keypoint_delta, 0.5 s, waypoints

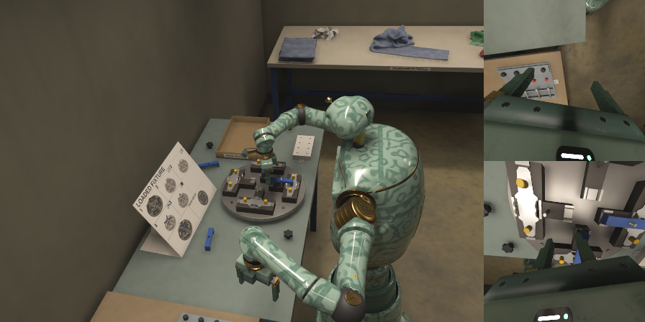R 3 1161 1387, 1 100 0, -10 0 100, 42. L -48 1081 774, 0 100 0, 83 0 -56, 110. Base. Camera 2126, -6 61 79, 100 9 0

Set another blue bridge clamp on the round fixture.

R390516439531500514469501490 L500500500500500500500500500
